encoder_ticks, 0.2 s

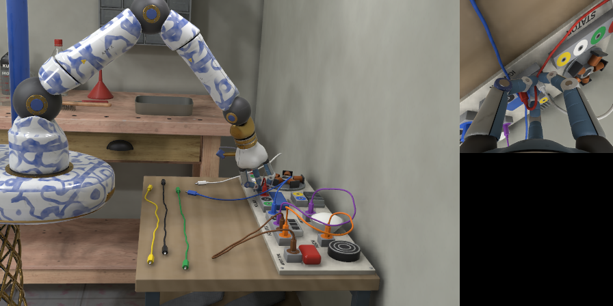R joints -23 45 -5 97 45 21 -64, 594 245 44, 29 31 -90, 65 63 43, 3, tips 0 -5 143, 11 6 146, -11 3 144. Torso joints 529. Base. Camera 665 -1264 562, -10 96 -27, 99 13 6
1782,2556,1994,3155,2557,2283,1325,3,0,-5,143,11,6,146,-11,3,144,529,0,0,2048

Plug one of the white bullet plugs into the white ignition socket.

1780,2561,1992,3149,2557,2283,1328,5,0,-17,147,15,8,146,-15,9,146,529,0,0,2048
